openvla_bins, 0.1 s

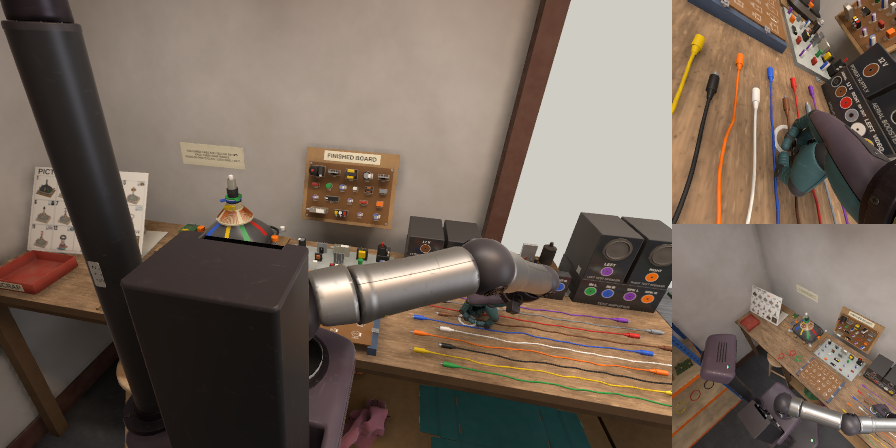R 396 289 1012, -4 88 46, -77 -32 55, 0, tips 17 36 106, 19 53 107, 7 44 68, -10 40 61, -21 40 55. Base. Camera 708, 3 -89 -46

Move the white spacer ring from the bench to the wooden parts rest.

128 128 128 128 128 128 0 128 128 128 128 128 128 128 128 128 128 128 128 128 128 128 128 128 128
